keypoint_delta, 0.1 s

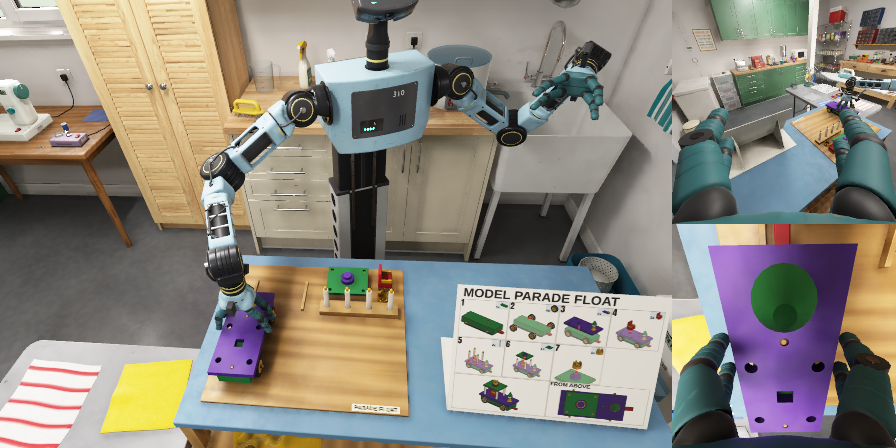R -271 867 618, 1 100 -1, 100 -1 -9, 112, tips 19 -65 131, 19 66 131, -19 64 131, -19 -65 131. L 522 445 905, -58 17 -80, -80 7 59, 112, tips 19 66 131, 19 -66 131, -19 -66 131, -19 66 131. Base. Camera 945, -3 66 75, 100 4 0

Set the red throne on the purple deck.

R501482500504499500495499501t500502500i500496500m500497500r500503500 L500500500500500500500500500 B500500500
